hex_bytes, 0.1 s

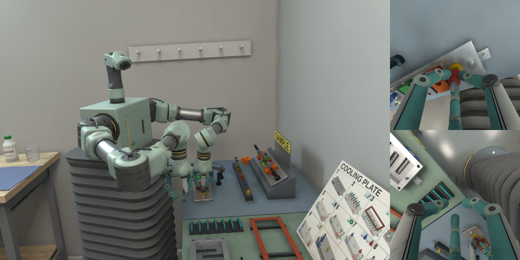R -78 517 1058, 0 100 0, -37 0 93, 30, tips 0 -22 147, 20 12 147, -20 12 147. L 2 603 1317, -8 98 16, 1 16 -99, 15, tips 0 15 146, 14 -8 146, -13 -8 145. Base. Camera 1502, -1 25 97, 100 6 0

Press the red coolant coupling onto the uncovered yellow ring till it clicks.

800800800800800800CA58008008008008008008008008008007FE81F800800800D30800800800800800800800800800800800800
